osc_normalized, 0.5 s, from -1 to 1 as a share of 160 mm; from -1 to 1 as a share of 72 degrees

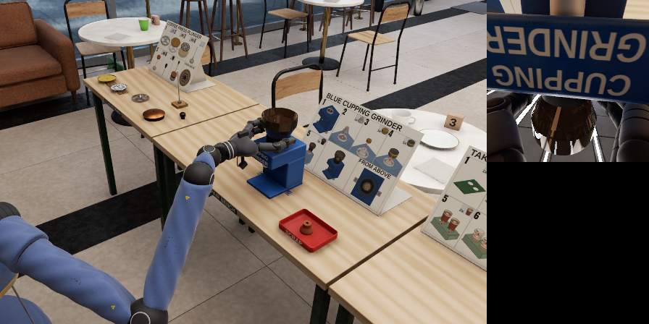R 587 -999 988, 77 -64 5, 64 77 0, 112, tips 0 -68 177, 15 65 178, -15 67 178. Base. Camera -680 -1244 1683, 81 23 -53, 29 -96 2

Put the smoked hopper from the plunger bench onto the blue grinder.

[-0.092, 0.084, 0.019, 0.000, 0.000, 0.000, -0.97, 0.000, -0.128, 0.001, 0.000, 0.137, 0.001, 0.000, 0.132, 0.001, 0.000, 0.000, 0.000]
